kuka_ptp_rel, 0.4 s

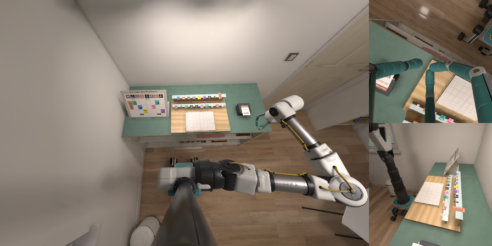R joints 44 110 -39 125 104 -87 -68, 328 -530 379, 0 -1 -100, 0 100 -1, 9, tips 0 -22 199, 5 2 198, -5 2 198. Torso joints 494. Base. Camera 27 1 1194, 38 -1 -93, -2 -100 0

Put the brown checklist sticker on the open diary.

PTP_REL {A1 0.14, A2 0.41, A3 -0.55, A4 -0.29, A5 0.16, A6 0.46, A7 -0.70}
GRIP(6.2)
SET_base({forward -3.5, left 4.2, turn_left -0.08})
